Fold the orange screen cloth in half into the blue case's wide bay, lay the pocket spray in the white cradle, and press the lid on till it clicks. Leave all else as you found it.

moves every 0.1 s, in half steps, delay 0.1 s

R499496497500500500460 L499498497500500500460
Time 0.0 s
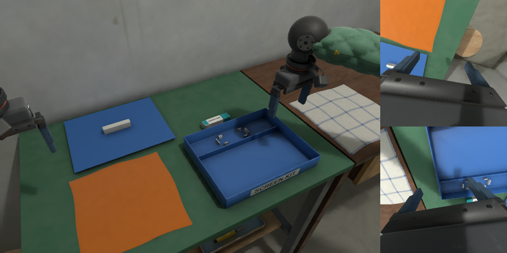C542 R565623404500600500414500448110e675585343 L409605342500600500414500448110e373569221

R492496494500504500460 L502502496500506500460
R480498486500512500460 L506506496500512500460
R462500478500520500460 L509514495500522500464
R447502471500528500464 L513520495500532500500
R436504466500534500500 L515524496500536500500
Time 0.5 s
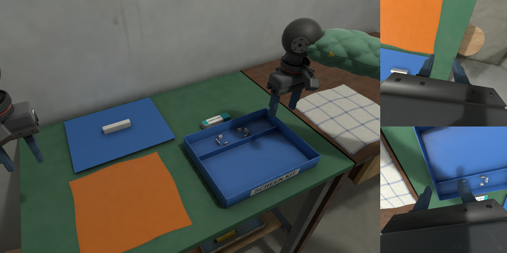C542 R559623401500600500409500458051e673585345 L411608341500600500409500459045e373571221

R435504465500536500500 L515526496500538500500
R434506462500538500500e447492528 L518526495500540500500e501518512
R436504463500536500500 L516524494501538498500e502514510
R435502463502536501500 L518524495501538498500
R435504465502536501500 L518526495500538500500
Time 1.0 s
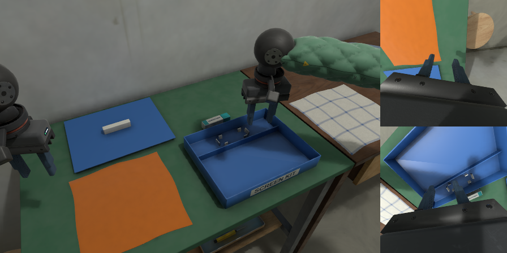C542 R542626392500600500400500491044e662583351 L415616341500600500400500494045e372574222

R433504464500536500500 L518526495500540500500
R433506464500536500500e437490526 L515526496500538500500
R434504462500536500500 L515526496502538501500
R436502463500536500500 L518526495502538501500
R436504463499536502500 L518526495500538500500
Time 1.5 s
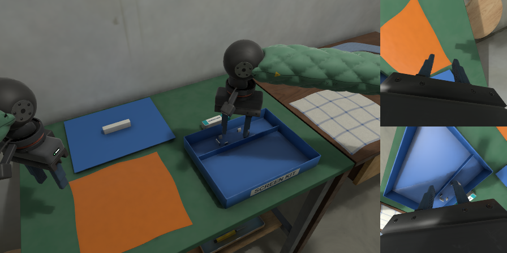C542 R524628383501600500403501525044e648581357 L419624340499600500405499530045e372579223

R433504464499538502500 L517524497500538500500e504518515
R436504466500538500500 L518526495501540498500e503518512
R442504468502536501500 L516526494501538498500
R451504473502536501500 L516526494500538500500
R465500479500536500500 L517524497500540500500
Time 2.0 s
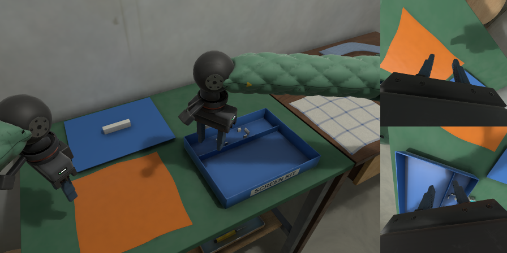C542 R507630375500600500417500556044e634580361 L424631340500600500421500562045e372583224

R469502481500536500500 L520526496500540500500
R460506477500534500500 L520526496500538500500
R442514468500534500500e435500512 L517524497500536500500e503518512
R424526460502534501500e419502513 L512520497500532500500e505512513
R421532456502532501500e413508512 L511516496500526500500
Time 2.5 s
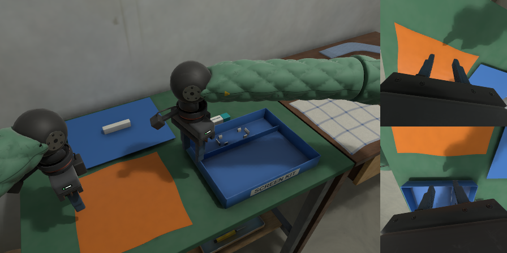C542 R495633369500600500440500580044e623579364 L429639339500600500448500585045e372587226

R430536461500528500500 L509512495500520500500
R447528471499522502500 L506506496500512500500
R471518482499514502500
R487508490502508501500
R495502496502504501500 L503496499
